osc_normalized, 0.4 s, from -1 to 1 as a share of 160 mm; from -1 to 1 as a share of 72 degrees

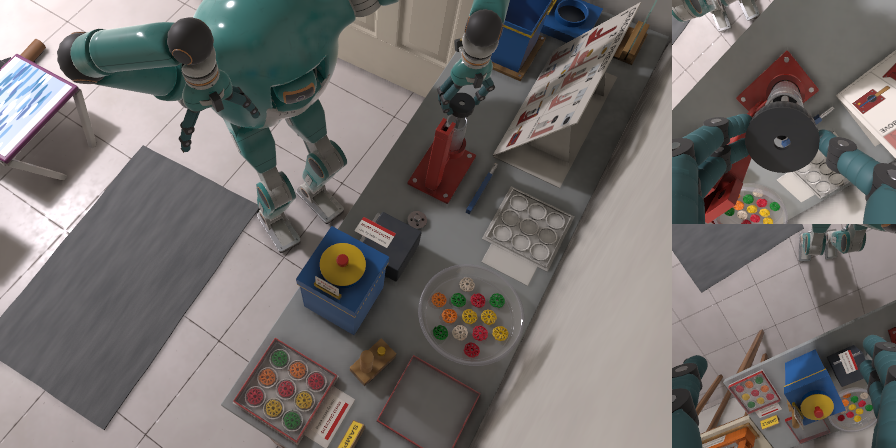R 336 -283 448, 0 0 -100, 0 100 0, 126, tips 0 -75 146, 12 74 147, -12 74 147. L 473 246 259, 0 -3 -100, 34 94 -3, 51, tips 0 34 145, 12 -34 146, -12 -34 146. Base. Camera 1049 -473 1440, -37 23 -90, 57 82 -2

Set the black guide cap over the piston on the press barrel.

[0.000, 0.000, 0.000, 0.000, 0.000, 0.000, -1.00, 0.000, 0.000, 0.000, 0.000, 0.000, 0.000, 0.000, 0.000, 0.000, 0.001, -0.001, -0.061, -0.003, 0.003, 0.000, 0.43, 0.000, 0.000, 0.000, 0.000, 0.000, 0.000, 0.000, 0.000, 0.000, 0.000, 0.000, 0.000]
